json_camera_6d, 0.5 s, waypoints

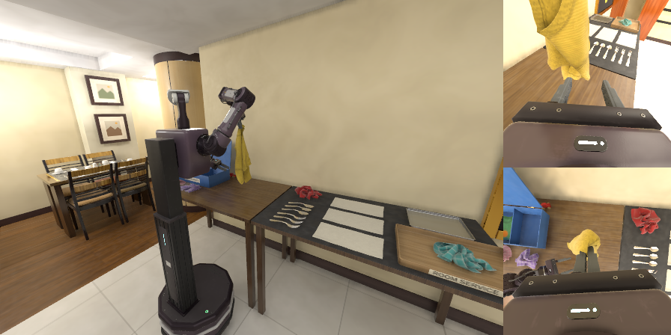R -85 -307 1443, 22 71 67, 92 8 -39, 2. L -202 9 1523, 90 42 -9, -21 26 -94, 57. Base. Camera 656, -3 -96 -26
{"right": {"position": [-0.085, -0.307, 1.443], "rotation": [0.327, -0.700, 0.635, 0.919, 0.078, -0.388], "gripper": 0.002}, "left": {"position": [-0.202, 0.009, 1.523], "rotation": [0.373, -0.868, -0.326, -0.212, 0.263, -0.941], "gripper": 0.057}, "base": [0.000, 0.000, 0.000]}

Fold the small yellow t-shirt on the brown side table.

{"right": {"position": [-0.085, -0.307, 1.443], "rotation": [0.328, -0.700, 0.634, 0.918, 0.078, -0.389], "gripper": 0.000}, "left": {"position": [-0.177, -0.005, 1.549], "rotation": [0.331, -0.828, -0.453, -0.533, 0.233, -0.814], "gripper": 0.052}, "base": [0.000, 0.000, 0.000]}
